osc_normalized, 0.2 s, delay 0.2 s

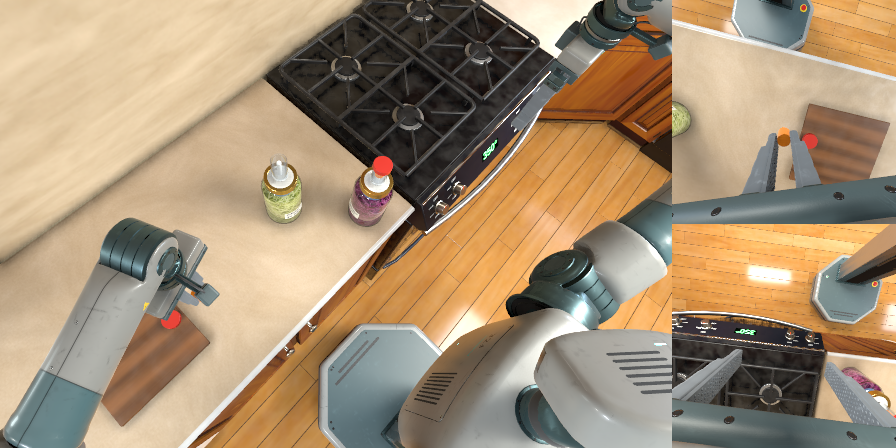R 335 -501 329, 0 0 -100, 0 100 0, 128. L 553 226 179, -1 0 -100, -40 92 1, 19. Base. Camera 306 179 913, 20 -31 -93, -71 -70 8

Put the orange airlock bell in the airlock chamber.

[0.000, 0.000, 0.000, 0.000, 0.000, 0.000, -1.00, 0.073, -0.266, 0.132, 0.000, 0.000, 0.000, 0.79, 0.000, 0.000, 0.000]
